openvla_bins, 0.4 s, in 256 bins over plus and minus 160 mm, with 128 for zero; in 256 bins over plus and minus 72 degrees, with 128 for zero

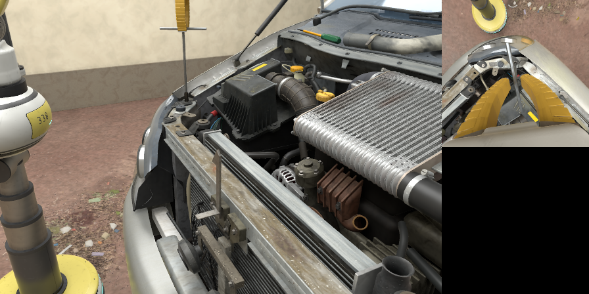R -129 -409 1299, 0 90 43, 9 -43 90, 24. Camera 1480, 0 -90 -43

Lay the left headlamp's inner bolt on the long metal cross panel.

128 114 121 128 139 133 55
